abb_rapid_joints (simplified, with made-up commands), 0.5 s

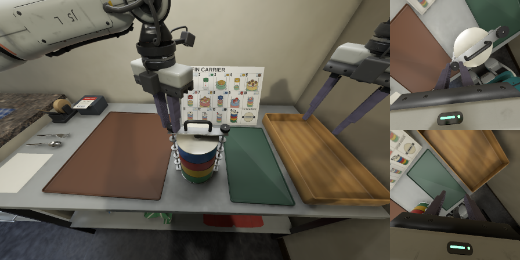R joints 119 64 -94 102 -72 109 -86, 411 -340 273, 0 0 -100, -80 -60 0, 60. L joints 107 24 -84 95 -73 100 -137, 427 69 247, 0 0 -100, -53 -85 0, 27. Torso joints 380. Base. Head 0 45. Camera 151 0 502, 71 0 -71, 0 -100 0
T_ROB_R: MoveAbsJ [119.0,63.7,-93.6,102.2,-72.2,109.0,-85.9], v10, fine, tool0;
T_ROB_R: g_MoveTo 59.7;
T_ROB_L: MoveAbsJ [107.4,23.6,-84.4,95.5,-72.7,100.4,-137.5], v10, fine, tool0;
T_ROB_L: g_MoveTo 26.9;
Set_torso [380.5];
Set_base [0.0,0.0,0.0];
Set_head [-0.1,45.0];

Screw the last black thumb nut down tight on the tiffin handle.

T_ROB_R: MoveAbsJ [119.0,63.7,-93.6,102.3,-72.1,109.0,-85.8], v10, fine, tool0;
T_ROB_L: MoveAbsJ [106.2,23.4,-82.8,95.6,-73.8,101.9,-151.8], v20, fine, tool0;
T_ROB_L: g_MoveTo 21.0;
